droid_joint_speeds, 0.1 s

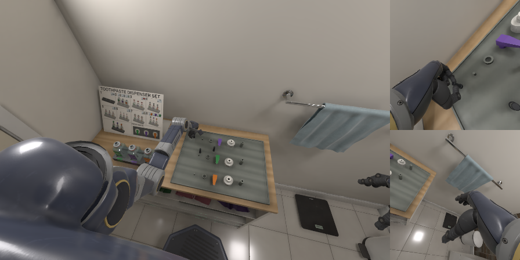R joints 50 34 -13 117 35 -115 -17, 412 -361 335, 0 0 -100, 100 9 0, 96, tips 15 -12 123, 21 106 124, 4 106 125, -13 107 122, -28 104 102. L joints 22 30 -16 52 17 -45 -15, 614 294 32, 0 0 -100, -100 3 0, 1, tips 17 -34 106, 19 -56 108, 6 -44 71, -10 -40 63, -22 -40 57. Torso joints 713. Base. Head 26 50. Camera 103 33 770, 57 28 -77, 44 -90 0

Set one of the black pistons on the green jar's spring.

[0.01, 0.00, 0.00, 0.01, 0.01, -0.01, 0.00, 0.00, 0.000, 0.000, 0.000, 0.000, 0.000, 0.000, 0.000, 0.000, 0.000, 0.000, 0.000, 0.000, 0.000, 0.000, 0.000, 0.06, -0.22, 0.00, 0.53, -0.12, -0.30, 0.10, 1.00, 0.000, -0.010, -0.003, 0.000, 0.000, 0.000, 0.000, 0.000, 0.000, 0.000, -0.010, 0.003, 0.000, 0.000, 0.000, 0.000, 0.000, 0.000, 0.00, 0.00, 0.00]
